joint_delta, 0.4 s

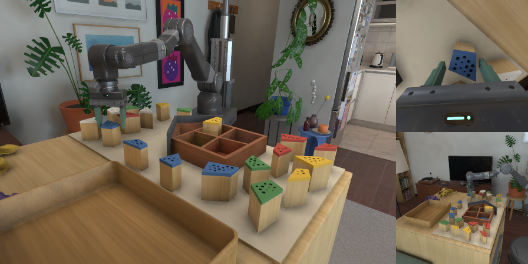R joints 3 62 34 0 84 -26, 764 -107 80, 0 1 -100, 38 -92 -1, 69. Torso joints 433. Base. Camera 1394 466 354, -87 -35 -35, -38 93 2

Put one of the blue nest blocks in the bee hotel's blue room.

R500501497500503500475
